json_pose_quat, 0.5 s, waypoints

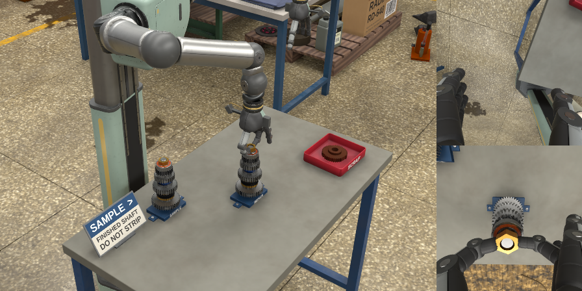R 528 -221 1001, 0 0 -100, 11 99 0, 23, tips 0 -23 128, 23 89 140, 0 17 130, -23 78 145. L 452 403 1105, -1 0 -100, 0 -100 0, 126, tips 0 76 145, 23 -74 147, 0 -74 147, -23 -74 147. Base. Camera 1087 -1655 2048, -35 75 -56, 91 43 0
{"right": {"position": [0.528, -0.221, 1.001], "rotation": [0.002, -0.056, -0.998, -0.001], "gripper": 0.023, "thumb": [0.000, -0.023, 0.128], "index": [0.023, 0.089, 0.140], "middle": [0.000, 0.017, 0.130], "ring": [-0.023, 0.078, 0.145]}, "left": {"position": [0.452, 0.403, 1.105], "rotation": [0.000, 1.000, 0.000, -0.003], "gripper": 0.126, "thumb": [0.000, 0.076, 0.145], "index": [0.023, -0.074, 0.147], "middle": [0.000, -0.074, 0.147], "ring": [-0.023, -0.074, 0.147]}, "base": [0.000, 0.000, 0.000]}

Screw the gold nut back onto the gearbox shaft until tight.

{"right": {"position": [0.529, -0.224, 1.000], "rotation": [0.004, -0.553, -0.833, 0.002], "gripper": 0.008, "thumb": [0.000, -0.009, 0.122], "middle": [0.000, -0.007, 0.114]}, "left": {"position": [0.452, 0.402, 1.106]}}
